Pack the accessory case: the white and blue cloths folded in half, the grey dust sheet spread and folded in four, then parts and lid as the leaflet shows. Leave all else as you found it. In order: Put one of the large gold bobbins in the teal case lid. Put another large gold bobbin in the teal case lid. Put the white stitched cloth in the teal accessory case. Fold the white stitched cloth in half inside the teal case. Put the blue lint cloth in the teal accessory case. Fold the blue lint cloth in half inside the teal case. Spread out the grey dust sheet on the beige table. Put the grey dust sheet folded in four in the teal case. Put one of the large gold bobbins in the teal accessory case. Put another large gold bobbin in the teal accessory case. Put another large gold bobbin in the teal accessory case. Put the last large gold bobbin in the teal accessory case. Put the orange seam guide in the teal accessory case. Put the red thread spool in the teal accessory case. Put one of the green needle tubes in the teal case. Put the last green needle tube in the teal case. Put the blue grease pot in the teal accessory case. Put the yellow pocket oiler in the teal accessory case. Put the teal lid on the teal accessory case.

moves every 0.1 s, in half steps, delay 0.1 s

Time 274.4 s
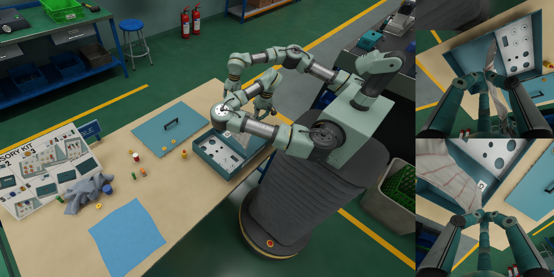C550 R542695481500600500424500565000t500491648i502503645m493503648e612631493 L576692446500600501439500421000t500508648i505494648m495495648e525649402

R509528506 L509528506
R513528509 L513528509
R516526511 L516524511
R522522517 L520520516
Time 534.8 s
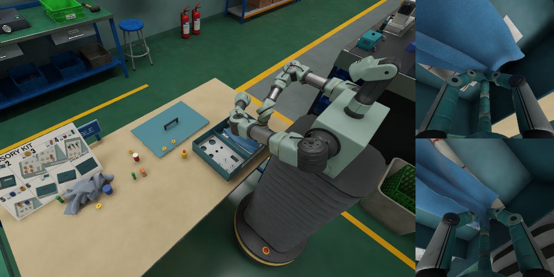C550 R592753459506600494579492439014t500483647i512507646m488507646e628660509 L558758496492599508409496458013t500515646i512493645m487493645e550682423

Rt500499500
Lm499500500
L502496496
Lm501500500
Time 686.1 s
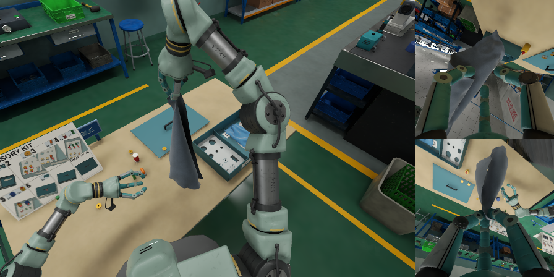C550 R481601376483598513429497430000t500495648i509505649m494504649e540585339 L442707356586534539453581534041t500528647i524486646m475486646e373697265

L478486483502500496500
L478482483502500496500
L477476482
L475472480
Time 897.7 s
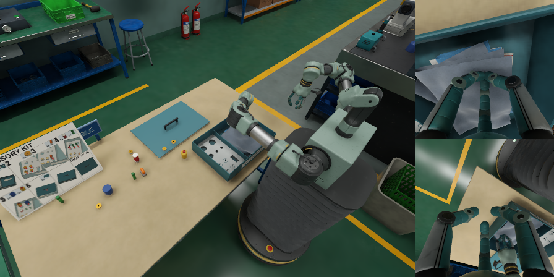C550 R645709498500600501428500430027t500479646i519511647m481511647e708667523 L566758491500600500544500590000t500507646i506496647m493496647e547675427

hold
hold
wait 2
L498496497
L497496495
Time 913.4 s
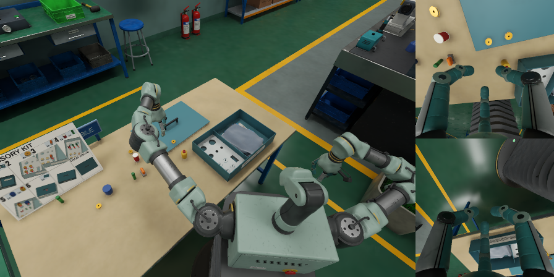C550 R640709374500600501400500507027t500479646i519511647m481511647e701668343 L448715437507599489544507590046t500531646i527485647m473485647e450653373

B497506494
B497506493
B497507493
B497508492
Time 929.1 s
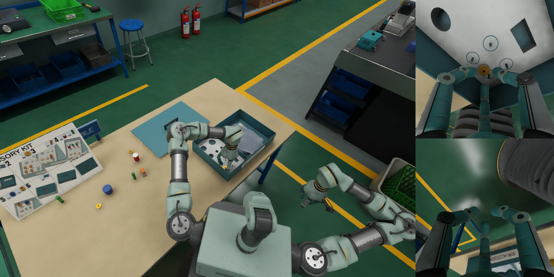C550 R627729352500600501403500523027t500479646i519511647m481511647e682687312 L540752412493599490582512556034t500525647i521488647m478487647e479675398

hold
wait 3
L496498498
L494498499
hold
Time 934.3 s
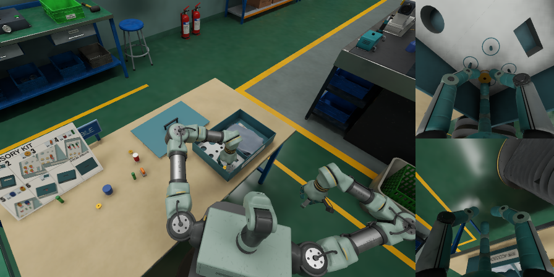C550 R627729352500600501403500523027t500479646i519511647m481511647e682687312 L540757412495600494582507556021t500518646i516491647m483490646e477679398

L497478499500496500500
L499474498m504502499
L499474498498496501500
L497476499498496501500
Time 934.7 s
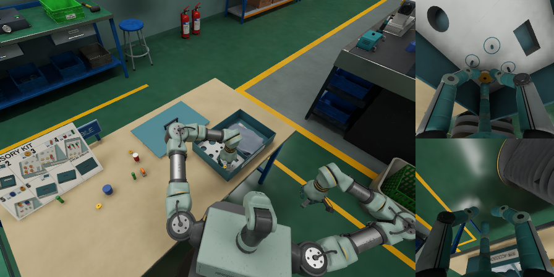C550 R627729352500600501403500523027t500479646i519511647m481511647e682687312 L540754412495600494581507558021t500519646i516491647m483490646e476677398

L492480505498494501500
L485486510500490500500
L478490514500488500500
L475494516501486502500
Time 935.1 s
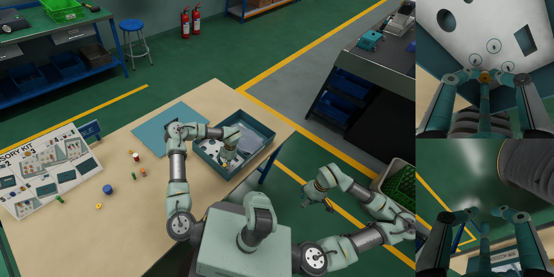C550 R627729352500600501403500523027t500479646i519511647m481511647e682687312 L538752413495600493579508561021t500519646i516491647m483490647e476675397

L473496517499484503500
L473496517499484503500
L478500514501488502500
L487502509500492500500
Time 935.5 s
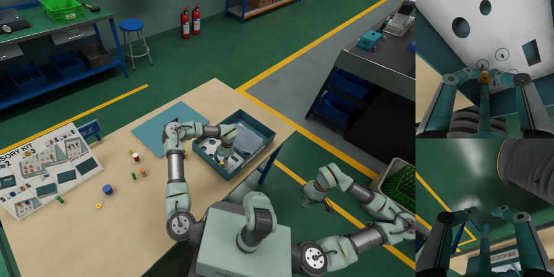C550 R627729352500600501403500523027t500479646i519511647m481511647e682687312 L534751416494600492573510568021t500519646i516491647m483490647e474675397

L492504503
L496502500500498500500
hold
hold
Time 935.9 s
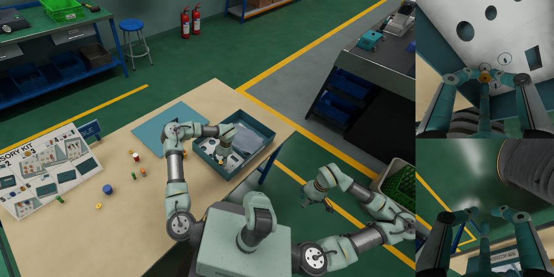C550 R627729352500600501403500523027t500479646i519511647m481511647e682687312 L533752417495600492571509570021t500519646i516491647m483490647e473676397

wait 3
L497500499i495501498m504503498
hold
L496500500
L496500500
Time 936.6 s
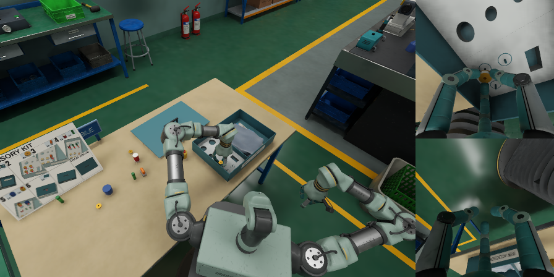C550 R627729352500600501403500523027t500479646i519511647m481511647e682687312 L533752417494600492571509570021t500519646i515491646m483491647e473676397

L496502500
L497504499
L497504499
L498504497i497502499m504502498
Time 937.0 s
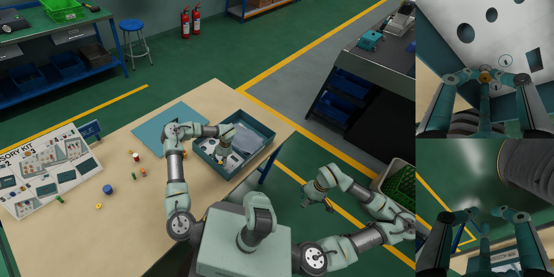C550 R627729352500600501403500523027t500479646i519511647m481511647e682687312 L533753418494600492571509570021t500519646i515491646m483491647e472676397

L498504497
L498506497
hold
L497502499
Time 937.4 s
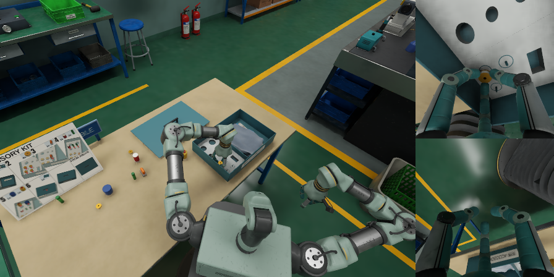C550 R627729352500600501403500523027t500479646i519511647m481511647e682687312 L533754417494600492571509570021t500519646i516491647m483491646e472677397

hold
hold
L499500498
hold
L499504498
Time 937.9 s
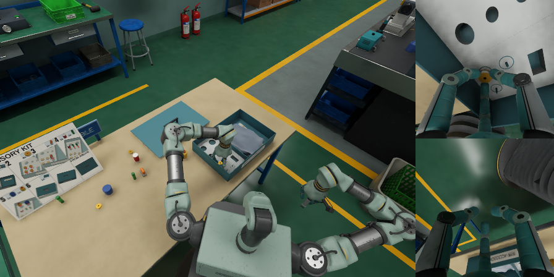C550 R627729352500600501403500523027t500479646i519511647m481511647e682687312 L533755418494600492571509570021t500519646i516491647m483490646e472677397

L499504498
L498508497
L496508498
L496508498
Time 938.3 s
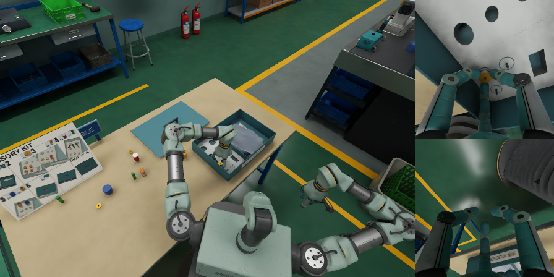C550 R627729352500600501403500523027t500479646i519511647m481511647e682687312 L533756417494600492571510570021t500519646i516491647m483490646e473678397

L497506499
L499504498
L499504498i496503498m504502498
L499502498
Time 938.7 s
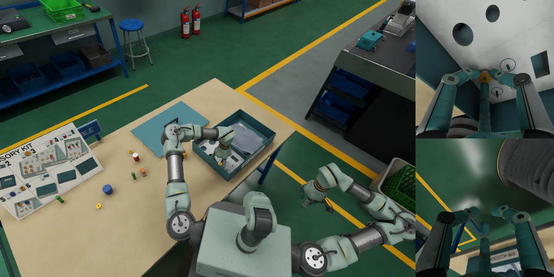C550 R627729352500600501403500523027t500479646i519511647m481511647e682687312 L533757418494600492571509570021t500518646i516491647m483490646e472679398

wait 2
Lt500499500i498501499m502501499
Lt500501500i500500501m500501500
Lt500502500i501499500m499499500
Lt500503500i502499500m498499500
Lt500504501i503498500m497498500
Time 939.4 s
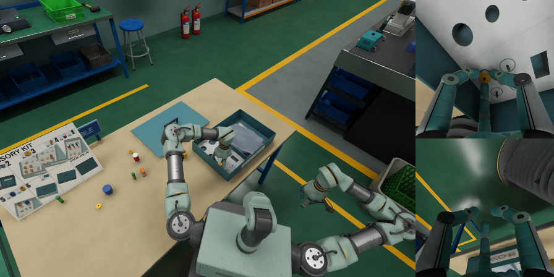C550 R627729352500600501403500523027t500479646i519511647m481511647e682687312 L533757418494600493571509570023t500519645i517490647m483489646e473679398

Lt500504501i503499500
Lt500505501i503499500
Lt500505501
Lt500505502
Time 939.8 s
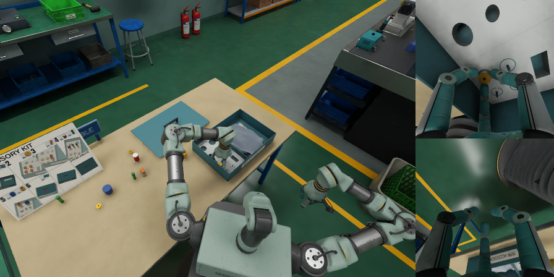C550 R627729352500600501403500523027t500479646i519511647m481511647e682687312 L533757418494600492571509570029t500521645i520489647m480488646e473679398

Lt500505502i500500499
L499498498t500505502
Lt500506502
L499498498i500500501
L499496498i500500501
L499490498
L500480500
L500470500t500501500
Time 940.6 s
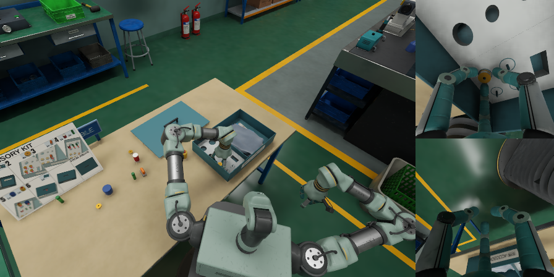C550 R627729352500600501403500523027t500479646i519511647m481511647e682687312 L533757418494600492571509570032t500525646i520489647m480488646e473679398

L500464500t500498500i501499500
L500468500m499500500
L500474500
L500484500
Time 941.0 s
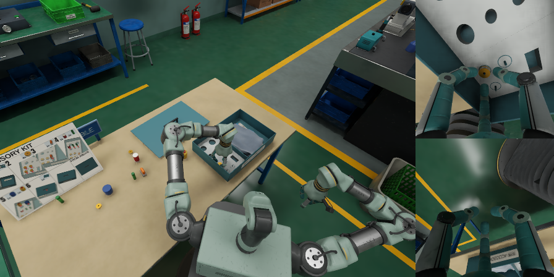C550 R627729352500600501403500523027t500479646i519511647m481511647e682687312 L533752418494600492571509570032t500525647i521488647m480488646e473676397

L497490499
hold
hold
hold
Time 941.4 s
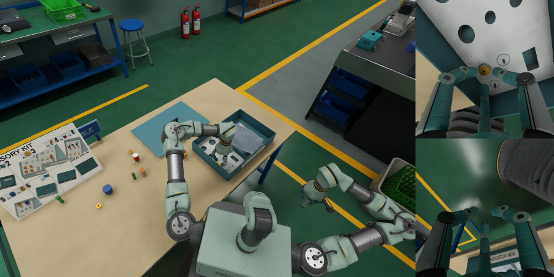C550 R627729352500600501403500523027t500479646i519511647m481511647e682687312 L533750418494600492571509570033t500525647i521488647m479488646e473675397

L499496498
L497492499
L496480500
L494468502
L487452506501500497500
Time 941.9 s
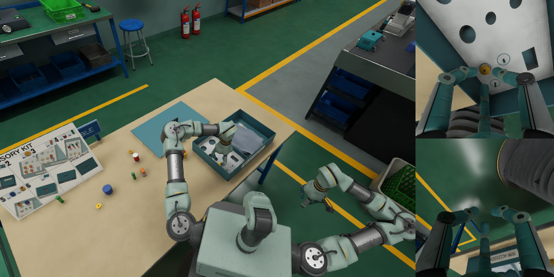C550 R627729352500600501403500523027t500479646i519511647m481511647e682687312 L533749418494600492571509570033t500525647i521488647m479488646e473674397

L480440510500500496500t500503500i503498500m497498500
L461438520
L440446529500498496500
L419458540502496496500
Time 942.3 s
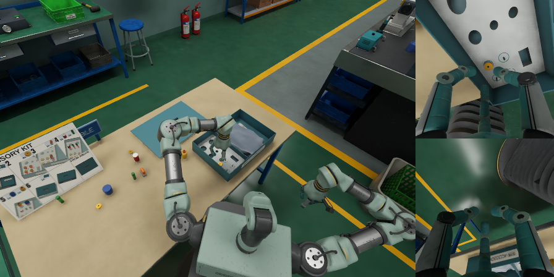C550 R627729352500600501403500523027t500479646i519511647m481511647e682687312 L529740421496600492571508570038t500527647i523486647m477486647e470670395

L403468548
L394476553502496496500
L391482556501496497500
L390490554501496497500
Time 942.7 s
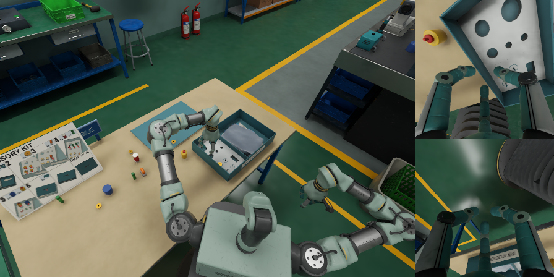C550 R627729352500600501403500523027t500479646i519511647m481511647e682687312 L514734429499600493570506571039t500528647i524486647m476486647e460667391

L389498552501496497500
L387506550502496499500
L387510550502494499500
L387512550502494499500
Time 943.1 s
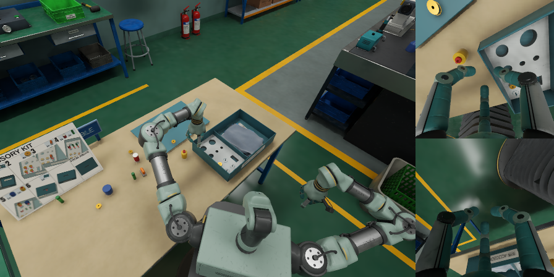C550 R627729352500600501403500523027t500479646i519511647m481511647e682687312 L496734439501600493568505573039t500528647i524486647m476486647e452669388

L387514550
L392516550502496499500
L399520546
L414530540502498499500
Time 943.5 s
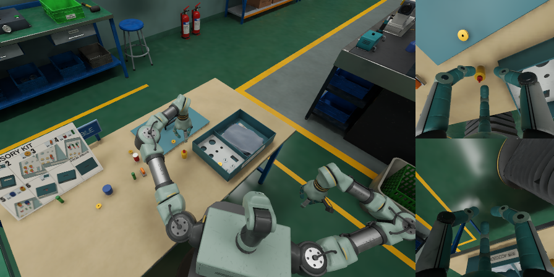C550 R627729352500600501403500523027t500479646i519511647m481511647e682687312 L477737448502600493566504575039t500528647i524486647m476486647e448672387

L430542535500498500500
L443550529
L455554526
L464548521
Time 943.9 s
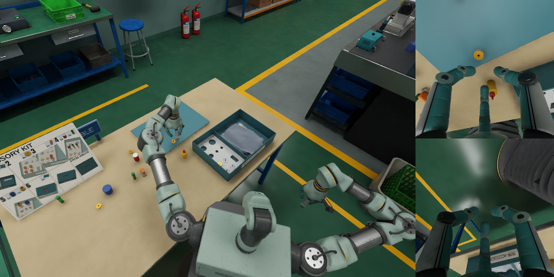C550 R627729352500600501403500523027t500479646i519511647m481511647e682687312 L465745455503600493565504576039t500528647i524486647m476486647e450678390

L472538516
L482522509
L489512502
L497502499
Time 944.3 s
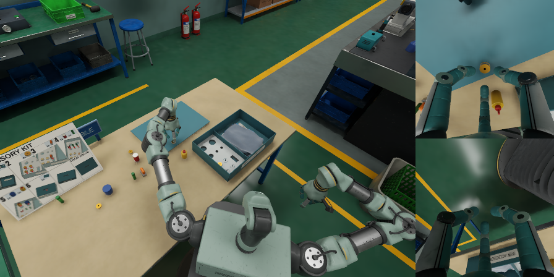C550 R627729352500600501403500523027t500479646i519511647m481511647e682687312 L461751458502600493565504576039t500528647i524486647m476486647e453684392

hold
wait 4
L501498494
L503498493
hold
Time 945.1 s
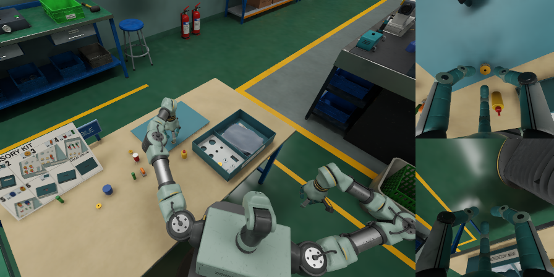C550 R627729352500600501403500523027t500479646i519511647m481511647e682687312 L461752458502600493565504576039t500528647i524486647m476486647e453684392

hold
hold
L500500496
L500504496
L501514494
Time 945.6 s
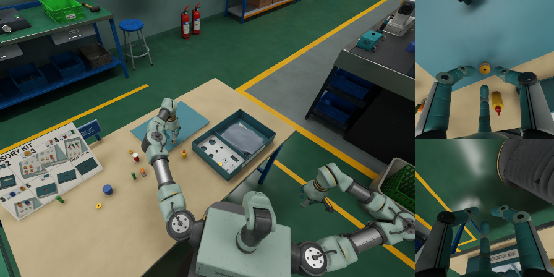C550 R627729352500600501403500523027t500479646i519511647m481511647e682687312 L461752458502600493565504576039t500528647i524486647m476486647e452684392

L503522493
L503528493
L503530493
L504524495
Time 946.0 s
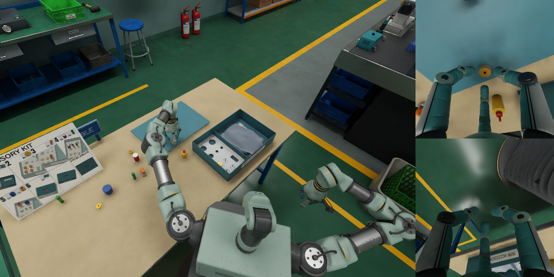C550 R627729352500600501403500523027t500479646i519511647m481511647e682687312 L461756458502600493565504576039t500528647i524486647m476486647e452686392

L501520494
L501512494
L500508496
L501504497
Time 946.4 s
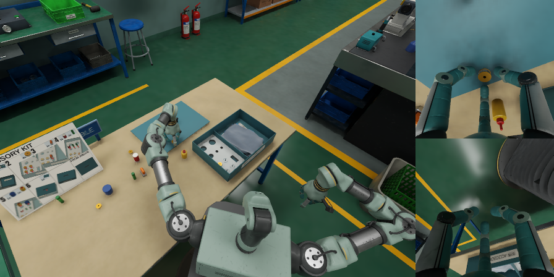C550 R627729352500600501403500523027t500479646i519511647m481511647e682687312 L461759457502600493565504576039t500528647i524486647m476486647e451688392

hold
hold
Lt500501500
Li501500500
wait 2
Lt500496500i496503500m504503500
hold
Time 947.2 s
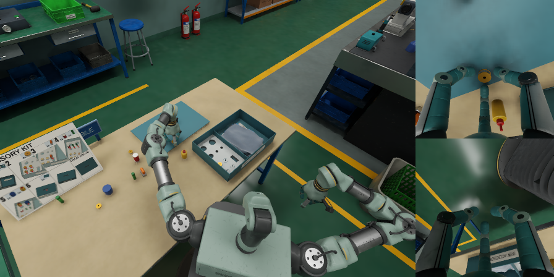C550 R627729352500600501403500523027t500479646i519511647m481511647e682687312 L461760457502600494565504576039t500527646i524485646m476486647e451688392

Lt500495500m504503500
Lt500496500i496503500m504503500
Lt500496500m504502500
Lt500496500i497502500m504502500
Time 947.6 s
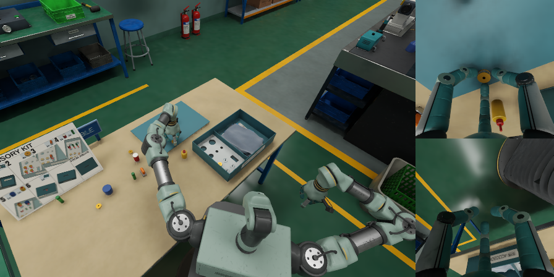C550 R627729352500600501403500523027t500479646i519511647m481511647e682687312 L462760458502600494565503576029t500522646i520488646m480489647e451688392

Lt500496500i496502500m505502500
Lt500496500m505503500
Lt500499499i498501499m503502498
Lt500497499i496503498m505503497
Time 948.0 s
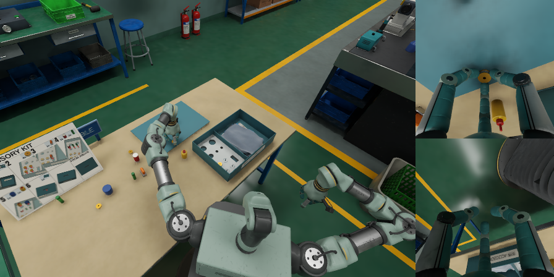C550 R627729352500600501403500523027t500479646i519511647m481511647e682687312 L462760458502600494565503576022t500519647i517490647m484491648e451688392

Lt500497498
Li496502498m504502498
hold
hold
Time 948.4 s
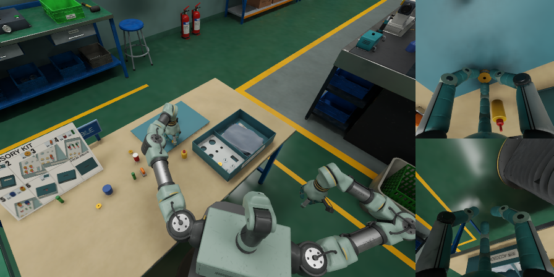C550 R627729352500600501403500523027t500479646i519511647m481511647e682687312 L462760458502600494565503576022t500519646i517490646m484491647e451688392

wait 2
L500498496
L500492496
L500486496
L501476494
